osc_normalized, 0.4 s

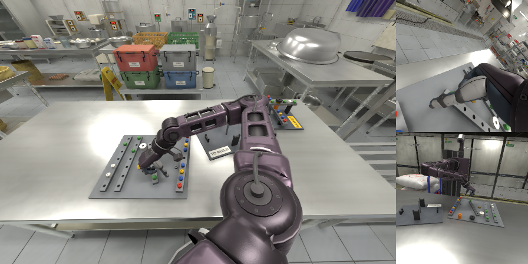R 393 -163 73, 2 4 -100, 48 88 4, 24, tips 45 -7 100, 16 29 92, 4 31 87, -8 32 49, -18 32 46. Base. Head -52 44. Camera 101 -68 535, 44 -57 -70, -79 -61 0

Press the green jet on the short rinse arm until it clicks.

[-0.004, 0.008, -0.048, 0.082, -0.049, 0.000, 0.64, 0.158, 0.029, -0.090, -0.001, -0.018, -0.051, 0.000, -0.032, -0.096, 0.000, 0.000, 0.000, 0.000, 0.000, 0.000, 0.000, 0.000, 0.000, 0.000, 0.000]
